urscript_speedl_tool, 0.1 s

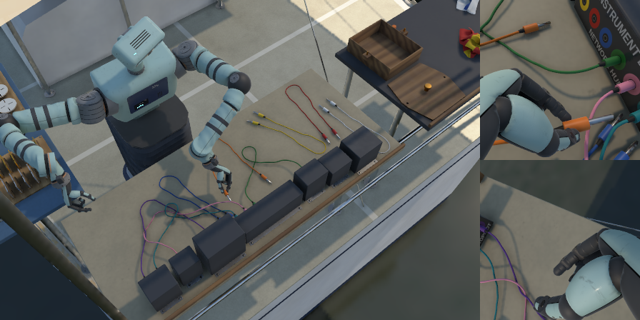R -574 1409 730, 87 50 -5, -44 71 -55, 18, tips 13 18 105, 13 61 105, 5 37 62. L -108 1553 857, 5 62 -79, -70 -54 -47, 3, tips 12 -28 104, 14 -48 104, 6 -38 52. Base. Camera 1628, -3 84 54, 100 3 0

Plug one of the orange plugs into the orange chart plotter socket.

speedl(in_tool([0.000, 0.000, 0.000, 0.00, 0.00, 0.00]), a=5) # right
rq_move(197) # right
set_thumb([0.000, 0.000, 0.000]) # right
set_index([0.000, 0.000, 0.000]) # right
set_middle([0.000, 0.000, 0.000]) # right
speedl(in_tool([-0.056, 0.109, 0.120, -0.42, 0.10, -0.57]), a=5) # left
rq_move(255) # left
set_thumb([0.000, 0.000, 0.000]) # left
set_index([0.000, 0.000, 0.000]) # left
set_middle([0.000, 0.000, 0.000]) # left
set_base([0.000, 0.000, 0.00])
